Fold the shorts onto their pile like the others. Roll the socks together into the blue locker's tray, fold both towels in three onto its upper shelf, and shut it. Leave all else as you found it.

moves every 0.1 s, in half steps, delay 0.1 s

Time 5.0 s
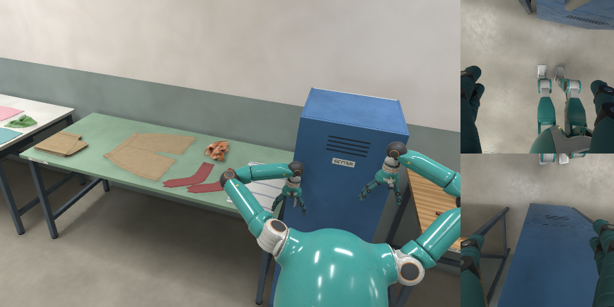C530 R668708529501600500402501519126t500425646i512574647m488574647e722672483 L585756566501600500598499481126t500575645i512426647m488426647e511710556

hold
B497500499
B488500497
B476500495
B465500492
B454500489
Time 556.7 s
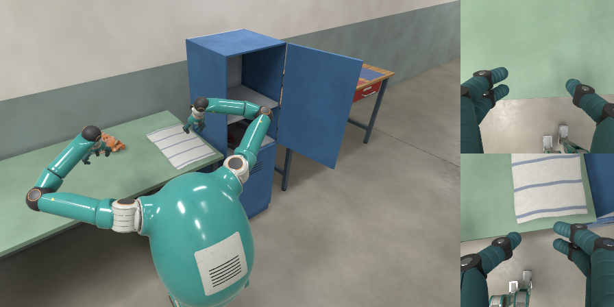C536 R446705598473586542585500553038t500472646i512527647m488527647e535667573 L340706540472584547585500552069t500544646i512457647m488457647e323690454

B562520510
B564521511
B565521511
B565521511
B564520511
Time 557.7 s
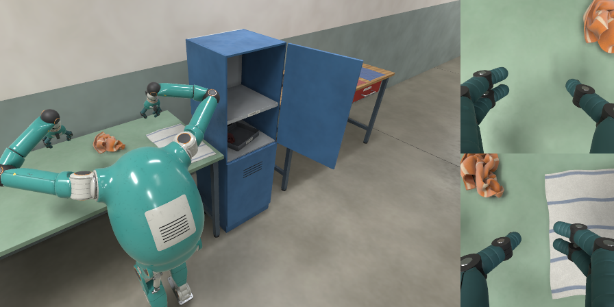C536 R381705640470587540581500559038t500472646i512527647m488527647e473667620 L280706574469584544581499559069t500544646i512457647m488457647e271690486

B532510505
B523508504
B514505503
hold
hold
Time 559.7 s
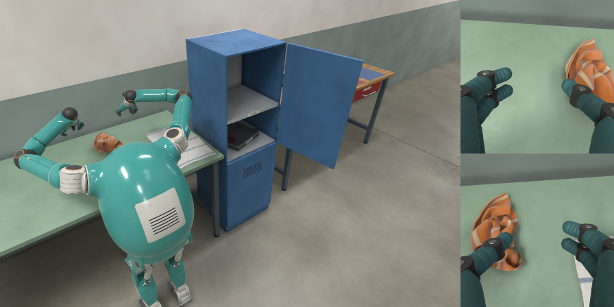C536 R335721672458572555580500560060t500461646i512538647m488538647e435678636 L276721625458572555579500561059t500539645i512462646m488462647e272701527

R467514525 L506514544
R489504508502500502500 L502504514
R500498498502500502500
hold
hold
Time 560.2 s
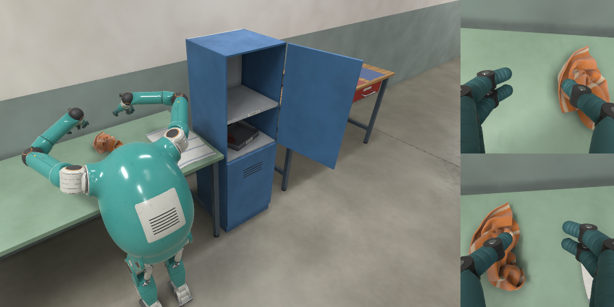C536 R331723675457570557580500560060t500461646i512538647m488538647e431680636 L277723631457570557580500561059t500539645i512462646m488462647e274702530

R513500492495500497500 L520530511491496491500t500496500i500504500m500504500
R528498482493500495500 L539558521479490483500t500488500i500512500m500512500
R535498479491500493500 L550568525475488479500m500512500
R537500479491500493500 L548564526475488479500t500488500i500512500m500512500
R535500477491500493500 L548568524475488479500t500496499i500503499m500503499
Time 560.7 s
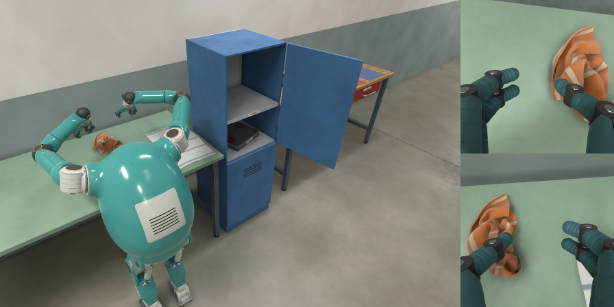C536 R339723670460575553580500560060t500461646i512538647m488538647e436678636 L287738636465585539574500568034t500526645i512475646m488475647e284705542

R533500477489500493500 L548568524477490479500t500487496i500510497m500510497
R533498477489500492500e524486497 L548568526477490477500t500498500i500502500m500503500
R531498479491500493500e522484495 L544562524477490479500t500488497i500510498m500510498
R520500487 L528538514486492488500t500504503i500499502m500499502
R507500495498500498500 Lt500504502m500498501
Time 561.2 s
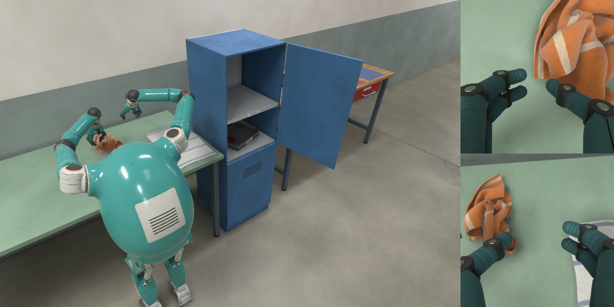C536 R346722666464580547580500560060t500461646i512538647m488538647e442676635 L298753641477595520568501573017t500517643i512482645m488482645e301706555

L498502498
R498500500
L498504498
L491516495
L482530488
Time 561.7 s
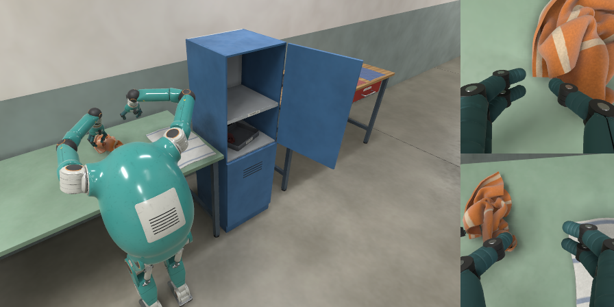C536 R346723665464581547580500560060t500461646i512538647m488538647e442676635 L297754640477595520568501574027t500523646i512478647m488479646e300708555

L478536485498500502500
L478536487
L485534496
L492534503
L497532507
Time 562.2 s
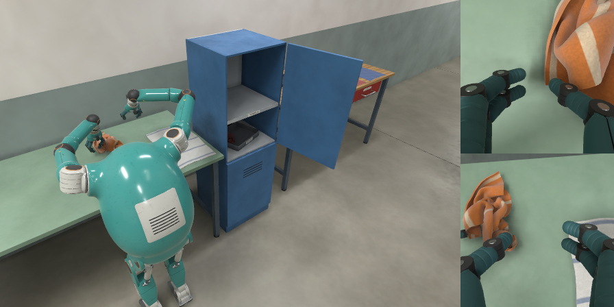C536 R346723665464581547580500560060t500461646i512538647m488538647e442676635 L292765639476595520568502574027t500523646i512478647m488479646e298712552

L499528508
L506520511
L512510516
L515504518
L514502516
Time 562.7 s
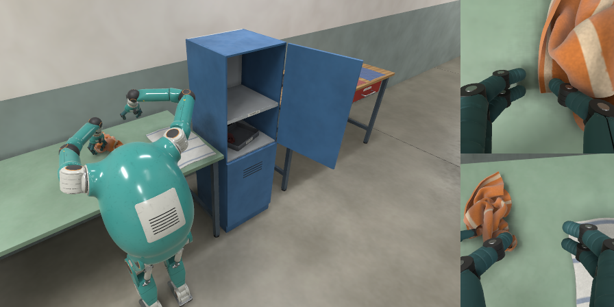C536 R346723665464581547580500560060t500461646i512538647m488538647e442676635 L294769642476595519568502574027t500523646i512478647m488479646e303713555

L510506511
L503510504
L500510500
L500510500
hold
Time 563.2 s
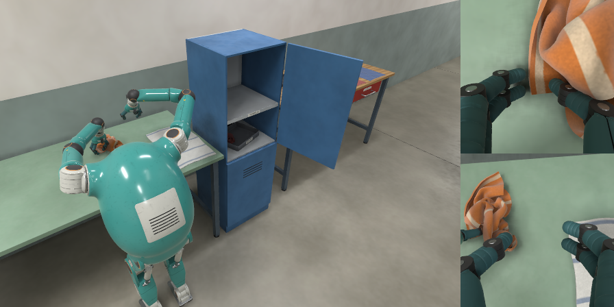C536 R346722665464581547580500560060t500461646i512538647m488538647e442676635 L295770643476595520568502574027t500523646i512478647m488478646e305713557

hold
hold
L500506500496500503500t500495500i500505500m500504501
L502506502493500505500
L502506502495500505500t500495500i500506500
L502506500496500503500t500495500i500506500m500506500
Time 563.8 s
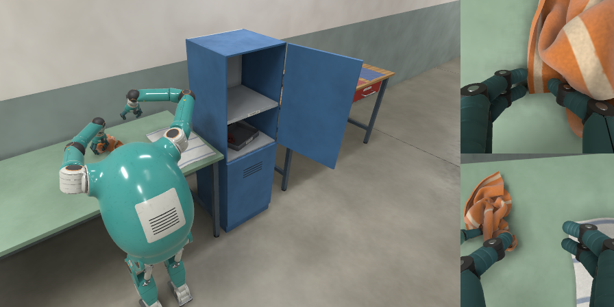C536 R346723665464581547580500560060t500461646i512538647m488538647e442676635 L296770643473595517568507573019t500518645i512483647m488480647e309712559

L500506500496500503500t500495500i500506500m500506500
L500506500496500503500t500495500i500506499m500506499
Lt500495500i500506499m500506499
L500506500498500500500t500495500i500506500m500506500
Lt500496500m500505500
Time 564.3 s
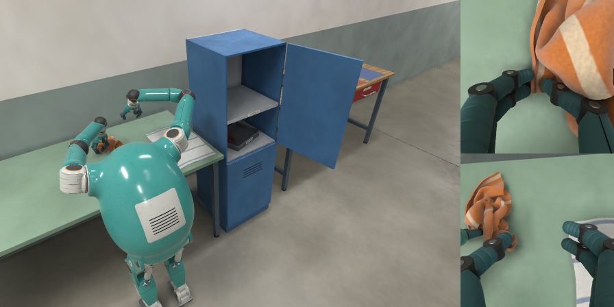C536 R346723665464581547580500560060t500461646i512538647m488538647e442676635 L296770643471595515568509573007t500512645i512490646m488486647e312711560

Lt500496500i500505500m500505500
Lt500495500i500506500m500506500
Lt500495500i500506500
Lt500494500i500505500m500507500
L500508500t500494499i500504499m500508499
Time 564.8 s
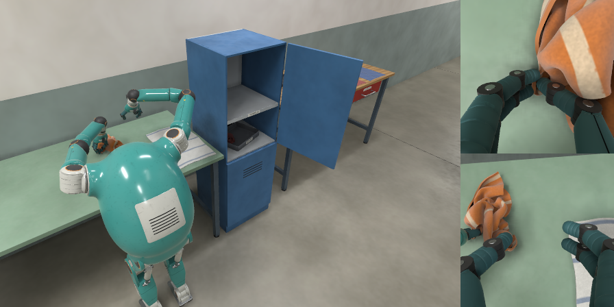C536 R346722665464581547580500560060t500461646i512538647m488538647e442676635 L295770643471595514568510573000t500507646i512497648m488489648e312711560

Lt500494499m500508499
Lm500509498
Lt500498499m500509498
Lt500492496i500506497m500509496
Lt500481490i500515493m500517492
Lt500472481i500522487m500525486
Lt500470479i500523486m500527485
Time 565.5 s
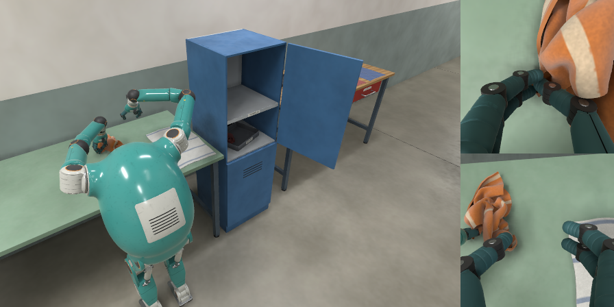C536 R346723665464581547580500560060t500461646i512538647m488538647e442676635 L295770643471595514568510573000t500502645i512500646m488493647e312711560

Lt500475482m500521488
Li500520488m500514492
Lt500479485
Lt500481487i500518490m500512494
Lt500486491i500513493m500508496
Lt500491495i500509496m500503499
L500498498t500495497i500505497m500500499
L499494494504500497500t500510501i500490501m500487503
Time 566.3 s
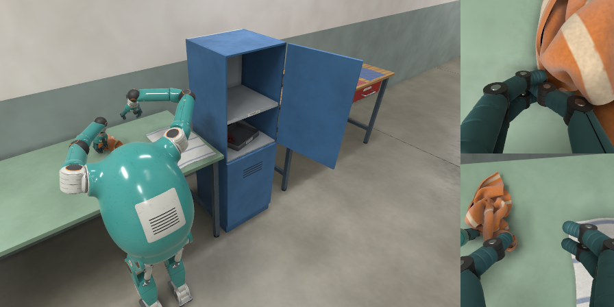C536 R346723665464581547580500560060t500461646i512538647m488538647e442676635 L296771643471595514568510573000t500497643i512502646m488502643e312711560

L499490492505500495500t500525503i500478501m500479503
L499486490505500495500t500530503i500472501m500473503
L499486492505500495500
L499486492503500495500t500520502i500482501m500479503
L497482490506500497500
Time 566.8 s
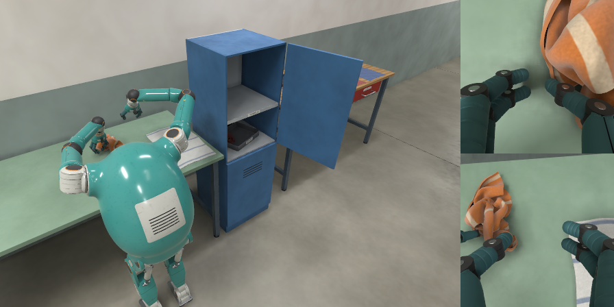C536 R346723665464581547580500560060t500461646i512538647m488538647e442676635 L296767641475595519568504573030t500525645i512476646m488478646e303712555

L491476491508502503500i500496500
L484472490511504507500e464506477
L485470492511504507500e469504478
L485470492511502507500e469500478
L485470492509502507500
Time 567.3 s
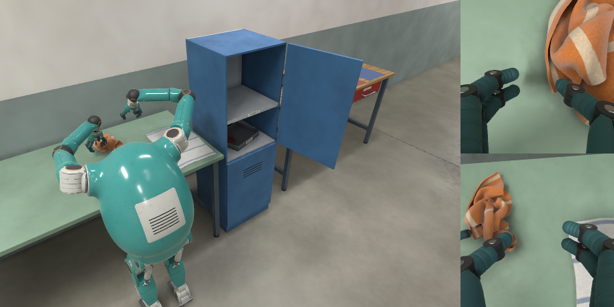C536 R346723665464581547580500560060t500461646i512538647m488538647e442676635 L292759639472592529570499572043t500531646i512470646m488471647e293713549

L483468496509504507500
L479466507511504507500
L478468515511504508500
L478468519509506509500
L482476513507504507500
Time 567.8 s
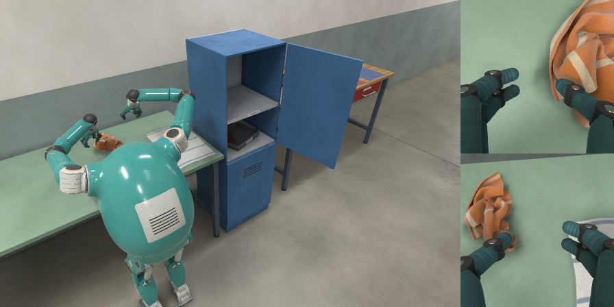C536 R346723665464581547580500560060t500461646i512538647m488538647e442676635 L287750641466586538573498569043t500531646i512470646m488471647e289710546

L491490505
hold
hold
L500500500
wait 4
L511514492493492493500t500495500i500505500m500506500
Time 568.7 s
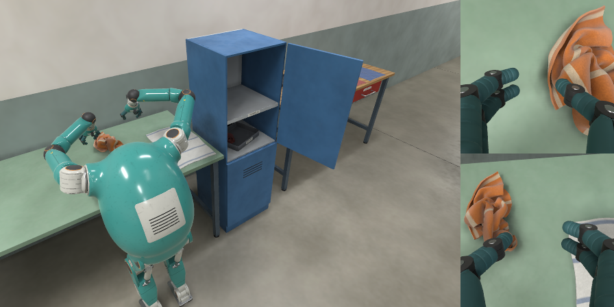C536 R346723665464581547580500560060t500461646i512538647m488538647e442676635 L285749642466585539573498569043t500531646i512470646m488471647e289709546

L520530485486482486500
L522534485482478484500t500495500
L520534483481478482500t500497499m500503499
L522534483481478482500t500488496i500508498m500509497
L520534485484480484500t500497499i500502499m500503499
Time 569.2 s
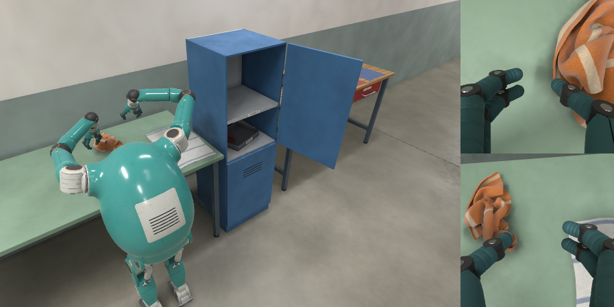C536 R346723665464581547580500560060t500461646i512538647m488538647e442676635 L291758637473594520559500581028t500523644i512476646m488478646e296710551

L514530498491488491500t500491498i500507499m500507499
L506530511495496497500t500505502i500498501m500496501
L503530518m500496501
L503528518
L501518518
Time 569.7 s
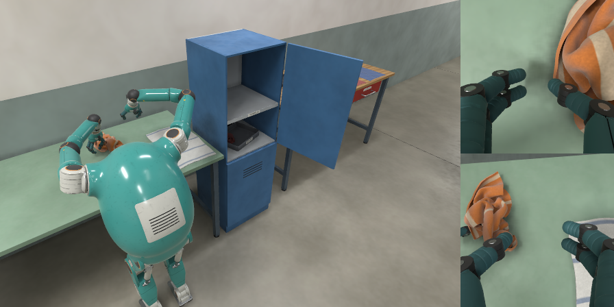C536 R346723665464581547580500560060t500461646i512538647m488538647e442676635 L293766639477596513554501584028t500523645i512478646m488478646e304711556

L501508518
L500504516
L500504516
L501504518
L502504516
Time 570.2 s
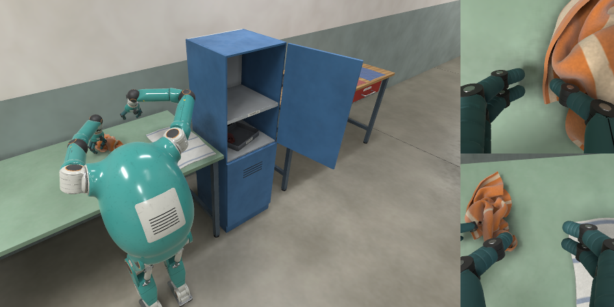C536 R346723665464581547580500560060t500461646i512538647m488538647e442676635 L293768644476596513554501584029t500524645i512477646m488478646e314708561

L501508510
L500512502
L500512500
L498512500
L500508502
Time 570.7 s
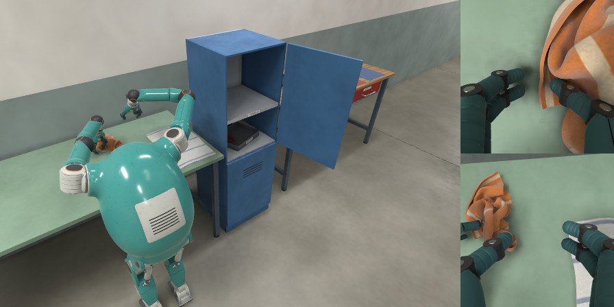C536 R346722665464581547580500560060t500461646i512538647m488538647e442676635 L293770645476596514554501584029t500523645i512477646m488477646e320707563

Lt500501501
hold
hold
Lt500496501i500504501m500504501
L502506500
Lt500495500i500505500m500504500
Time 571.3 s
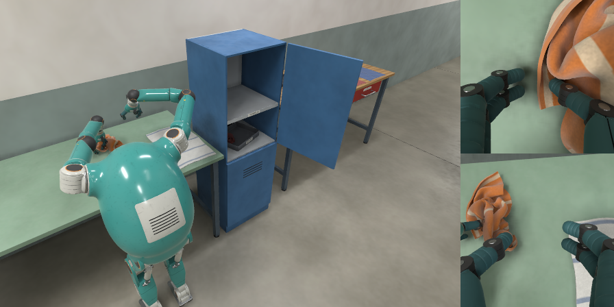C536 R346723665464581547580500560060t500461646i512538647m488538647e442676635 L293770645476596514554501584026t500521646i512479647m488478647e321707564

Lt500494500i500506500m500506500
Lt500494500i500506500
Lt500495500i500506500m500505500
Lt500495500i500506500m500505500
Lt500495500i500506500m500505500
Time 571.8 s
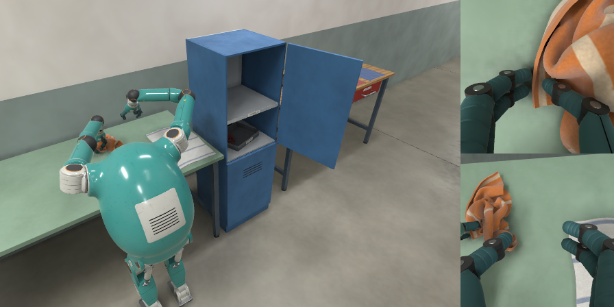C536 R346723665464581547580500560060t500461646i512538647m488538647e442676635 L293770645476596514554501584010t500513646i512487647m488484647e322707564

Lt500495500i500506500m500505500
Lt500495500i500506500m500505500
Lt500495500i500506500m500505500
Lt500494500i500507499m500505500
Lt500494500i500508499m500505500
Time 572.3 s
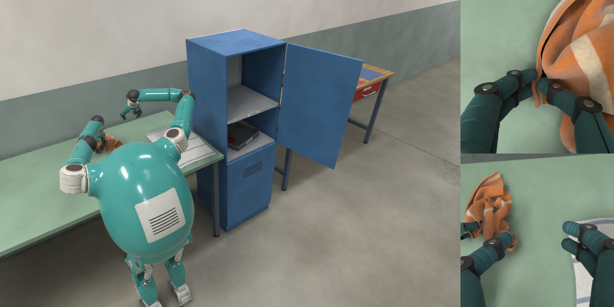C536 R346723665464581547580500560060t500461646i512538647m488538647e442676635 L293770645476596514554501584000t500508646i512492648m488489647e322707564

Lt500499499i500505498m500505500
Lm500506500
Lm500507499
Li500504498m500507499
Lt500496498i500504498m500505499
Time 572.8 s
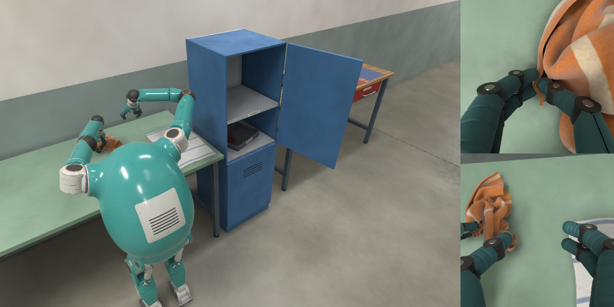C536 R346722665464581547580500560060t500461646i512538647m488538647e442676635 L293770645476596514554502584000t500509646i512494648m488494648e322706564

Lt500485493i500513494m500511495
Lt500474486i500521489m500519490
Lt500469480i500526485m500524486
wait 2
L502498498
L503488493
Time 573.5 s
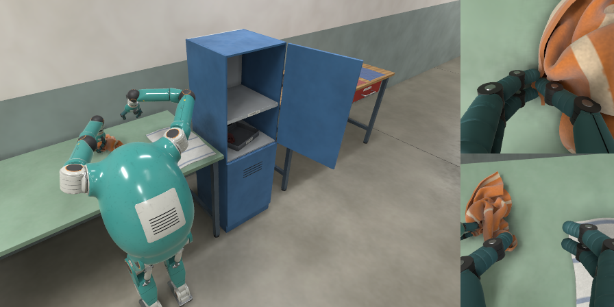C536 R346723665464581547580500560060t500461646i512538647m488538647e442676635 L294770645476596514554501584000t500506645i512495647m488496646e320707564

L503480490t500474483i500524487m500520489
L502480486t500479488i500519490m500515492
L505480479t500485492i500515493m500511495
L506480471t500486493i500513494m500509496
L507480465t500485492i500515493m500511495
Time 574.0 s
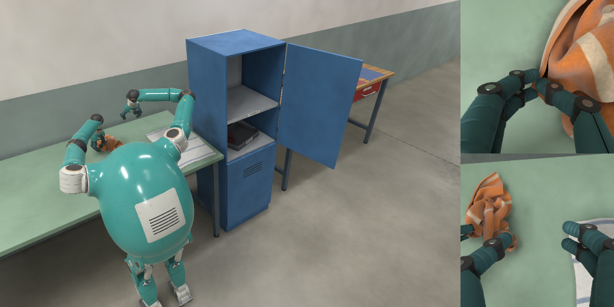C536 R346722665464581547580500560060t500461646i512538647m488538647e442676635 L295765640476596514554501584000t500507645i512495648m488496646e305710557

L509480462t500481490i500517491m500513493
L509480464t500479488i500519490m500515492
L507482467t500476486i500521489m500518491
L505488479t500477486m500517491
Lt500483491i500516492m500512494
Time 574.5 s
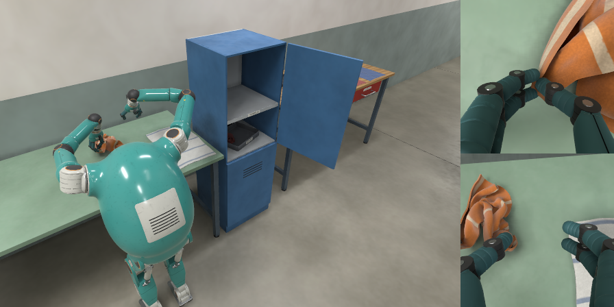C536 R346723665464581547580500560060t500461646i512538647m488538647e442676635 L297760632476596514554501584000t500507645i512495647m488496646e295712550

Lt500486493i500513494m500510496
hold
Lm500510495
hold
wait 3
R498500498 L499500496500502500500
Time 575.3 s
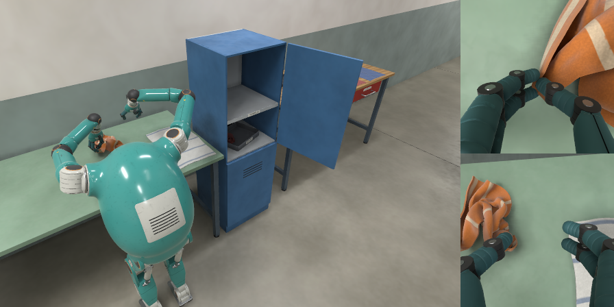C536 R346723665464581547580500560060t500461646i512538647m488538647e442676635 L297760632477596514554501584000t500507645i512495648m488496646e295712550

R488498490 L495502480498510500500
R479496479500500498500 L491502463496518499500e465518469
R474496471498500498500 L488504455495522497500
R476496471498500498500 L488502455495524495500
R476494473 L490502455495524495500
